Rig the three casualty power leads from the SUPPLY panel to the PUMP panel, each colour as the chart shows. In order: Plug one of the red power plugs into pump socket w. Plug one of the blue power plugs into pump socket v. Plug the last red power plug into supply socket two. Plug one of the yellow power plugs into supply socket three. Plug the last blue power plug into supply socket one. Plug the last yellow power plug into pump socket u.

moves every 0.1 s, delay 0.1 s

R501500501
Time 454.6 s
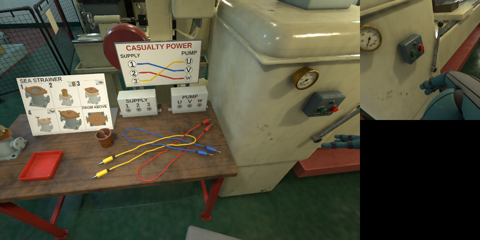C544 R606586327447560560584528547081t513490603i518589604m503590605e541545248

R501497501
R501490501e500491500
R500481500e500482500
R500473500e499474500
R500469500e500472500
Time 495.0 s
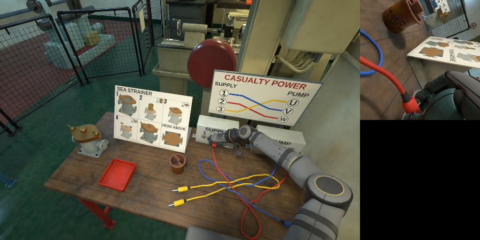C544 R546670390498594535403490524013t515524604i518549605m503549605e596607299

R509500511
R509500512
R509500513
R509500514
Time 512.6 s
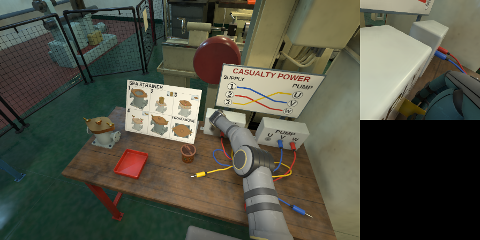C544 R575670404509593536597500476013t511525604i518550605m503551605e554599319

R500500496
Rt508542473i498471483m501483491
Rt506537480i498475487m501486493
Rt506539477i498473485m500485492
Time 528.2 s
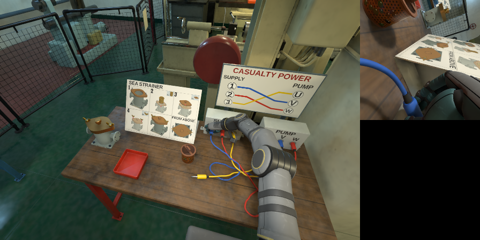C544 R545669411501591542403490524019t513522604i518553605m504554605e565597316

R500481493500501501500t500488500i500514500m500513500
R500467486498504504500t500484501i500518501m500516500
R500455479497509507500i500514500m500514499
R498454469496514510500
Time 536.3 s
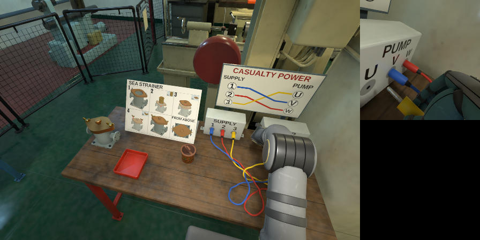C544 R616668378513593534597495477015t514522604i516550605m503549604e562577309

Rt497519494
R501503501
hold
hold
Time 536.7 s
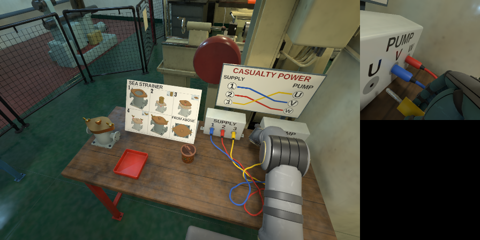C544 R616670379514593535597495476015t513522604i516549605m503549604e562579310

hold
hold
hold
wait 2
R501502507
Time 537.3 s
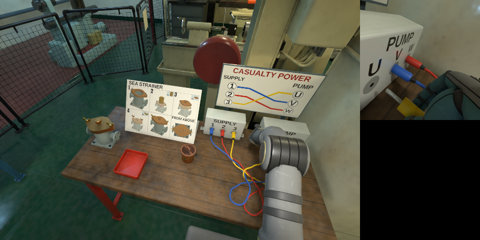C544 R616670379514593535597495476015t512522604i516549605m503549604e562579310

R501504514
R502505516
R503502514500500500500
R503501511
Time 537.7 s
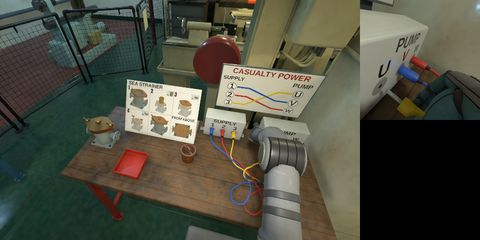C544 R616671384514593535597495476015t512522604i516549605m503549604e563583312

R502500509
R503498508
R504497506
hold
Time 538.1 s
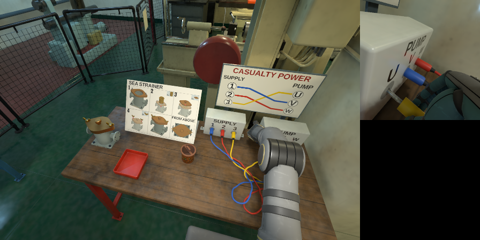C544 R617671386514593535597495476015t512522604i516549605m503549604e564585313

R502498502
hold
hold
R501499500
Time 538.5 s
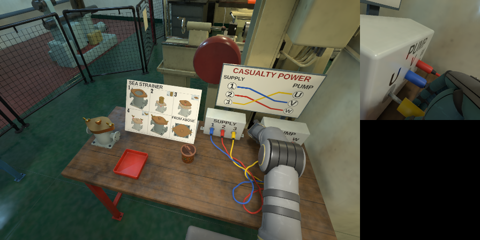C544 R617671387514593535597495476015t512522604i516549605m503549604e564586313

hold
hold
Rt500520494i501486495m500497499
hold
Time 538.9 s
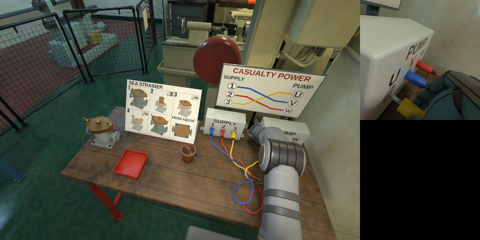C544 R617671387514593535597495476015t512522604i516549605m503549604e564586313

hold
hold
R502498503t501525491i500484493m500495498
R503497506t504539480i498475486m501490495
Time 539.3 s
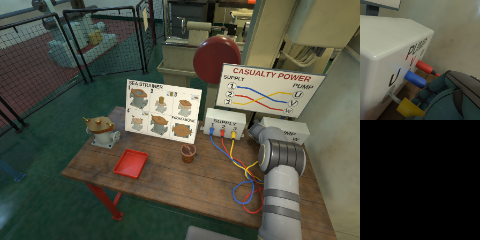C544 R618670387514593535597495476015t512522604i518549605m503549605e564586313

R503497508t506546471i497469481m501486493
R502498510i495470482
R501499509t508546470i495468480m501484492
R500499509
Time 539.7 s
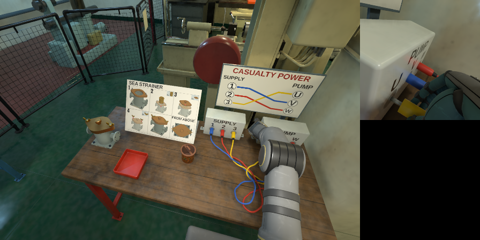C544 R618670389514593535597495475013t510524604i518549605m502550605e565588314

R500500509t510545471i496467479m502484492
R499499510
R499500512
R499500513t510546470m504486494
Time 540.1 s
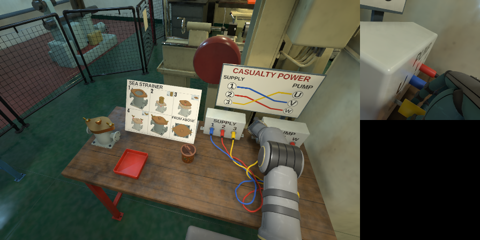C544 R618670391514593534597495475013t509524604i518549605m500549605e566590315

R499500513
R499500514i497467479m504484491
R500500514
R501500514
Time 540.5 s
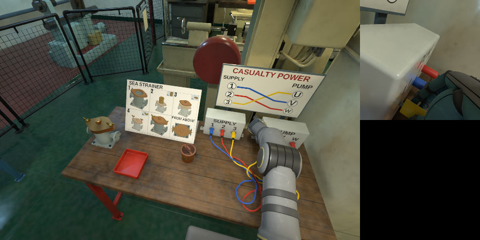C544 R619670393514593534597495474013t508525604i518550606m504550606e566592315

hold
hold
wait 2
R499500504
R499500499
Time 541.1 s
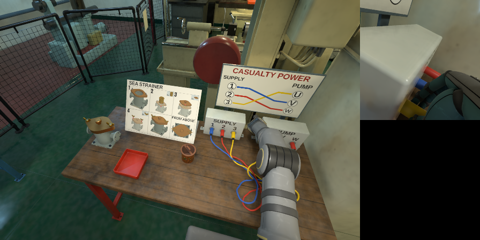C544 R619670394514593534597495474013t508525603i518550606m504550606e566594316

R500500497
R500500496
R500500496
hold
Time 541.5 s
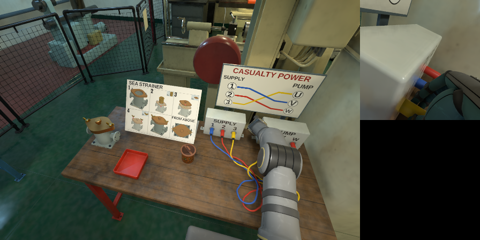C544 R619670393514592535597495475013t510524604i518549606m505549606e566591314

hold
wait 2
R500499498t504527490i498482492m499491496
R500499499t499500500i500499500m500499500
R500498499t500499500i500501500m500501500
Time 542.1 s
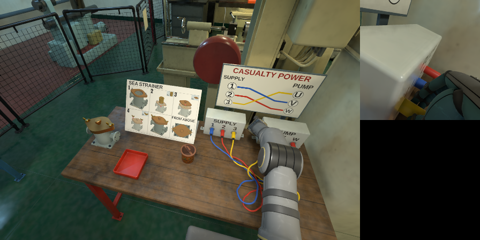C544 R619670393514592535597495476014t510524604i519550606m504550606e566591314

Rt500499500i500502500m501502500
R500497498t500499499i500502499m501502499
R500496498t500499499i500502499m500503499
R499491495t501494499i500508499m500508499
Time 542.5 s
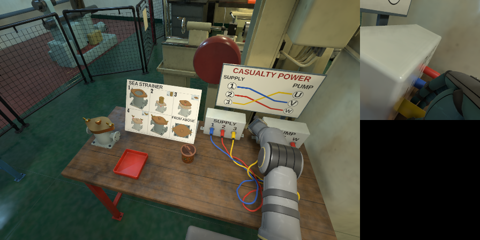C544 R619669392514593535597495476019t510521604i519552606m505552606e566590314

R498484491t502490500i499513500m499513500
R495468483500500499500t502487501i499517500m499516500
R492454474t502488501i499515500m499515500e487451480
R489448463499500498500m499510500e483442471
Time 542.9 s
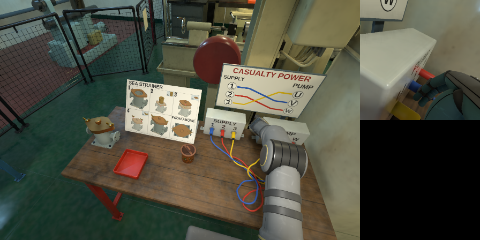C544 R618663389514592535597494476043t512511604i518566605m504566605e564580310

R487449454
R486454446498501500500
R485459441
R485462439499501501500
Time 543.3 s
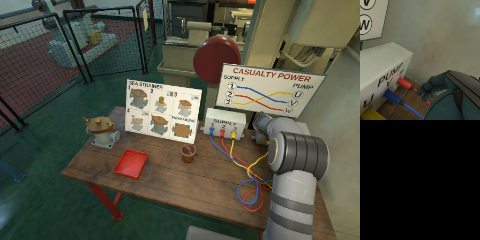C544 R614647375515592535597493476056t513505604i518573605m504573605e559562297

R485465440500500502500
R487472449
R491479461
R495488477
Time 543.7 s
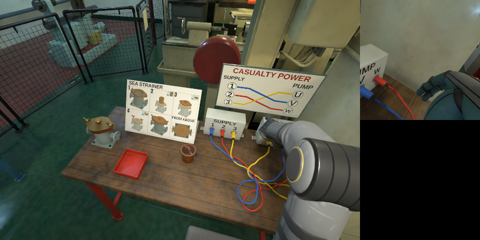C544 R609636357514592536597494476056t513505604i518573605m504573605e555550281

hold
hold
R500500499
hold
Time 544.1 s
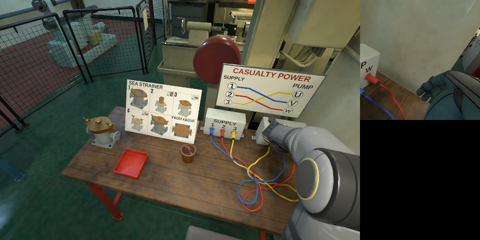C544 R608634352514593535597495476056t513505604i518573605m504573605e555549278

hold
hold
hold
hold
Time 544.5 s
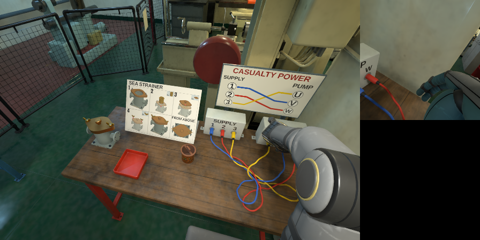C544 R608634352514593535597495476056t513505604i518573605m504573605e555549278

hold
hold
hold
hold
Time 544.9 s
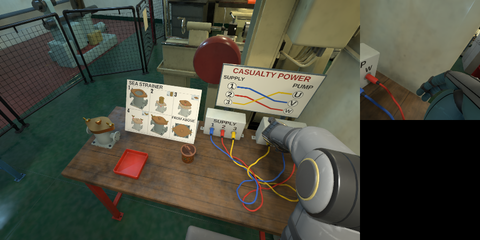C544 R608634352514593535597495476056t513505604i518573605m504573605e555549278

done
